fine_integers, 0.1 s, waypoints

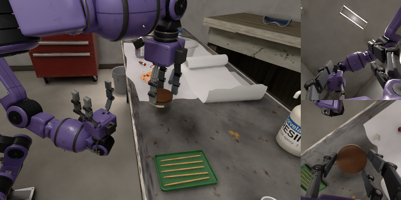R 789 -127 870, 1 0 -100, 71 71 0, 74. L 588 -92 862, -1 -1 100, -71 -71 -1, 94. Camera 657 -597 1169, 17 81 -56, 98 -17 5
78920,-12678,86966,11980,28975,24,7409,58784,-9204,86179,-34,-124,23541,9399

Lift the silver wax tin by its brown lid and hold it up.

72658,-11626,90990,12001,29082,30,6292,58809,-9108,86162,-29,-58,23578,9399
